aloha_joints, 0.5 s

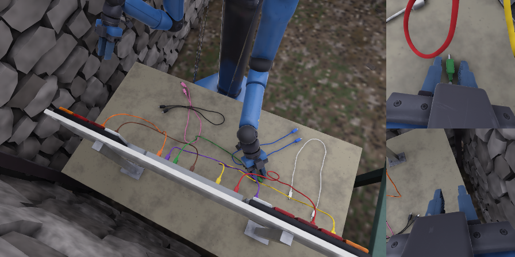R joints 20 0 145 14 -104 -12, 466 -301 296, 67 0 -74, 0 -100 0, 26. L joints 22 -3 92 -31 -58 49, 463 475 20, 32 60 -73, 88 -47 0, 31. Torso joints 683. Base. Camera 743 393 1042, -27 -26 -93, -59 81 -5
[0.383, -0.053, 1.614, -0.544, -1.009, 0.858, 0.33, 0.346, 0.001, 2.525, 0.236, -1.815, -0.207, 0.28, 0.683, 0.000, 0.000, 0.000]

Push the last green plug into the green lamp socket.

[0.383, -0.053, 1.615, -0.544, -1.009, 0.858, 0.00, 0.346, 0.000, 2.525, 0.236, -1.815, -0.207, 0.28, 0.683, 0.000, 0.000, 0.000]
